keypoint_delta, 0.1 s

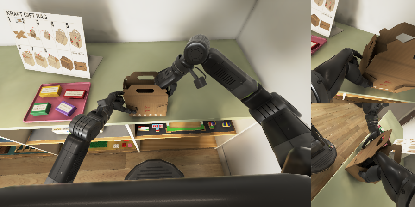R 45 461 324, 12 99 5, -98 12 -15, 0, tips 16 39 124, 21 51 124, 4 49 123, -12 49 122, -28 50 109. L -116 511 323, 72 61 33, 42 0 -91, 62, tips 15 6 124, 15 -97 125, 6 -44 74, -10 -40 66, -21 -40 59. Base. Head -2 57. Camera 1389, 0 85 53, 100 0 0

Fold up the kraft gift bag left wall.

R499512503505499493505499493t503527487i499487494m500497498r500499500l501500500 L500501502494499513506499487t504494501i500500500m500500500r500500500l500500499 B500500500
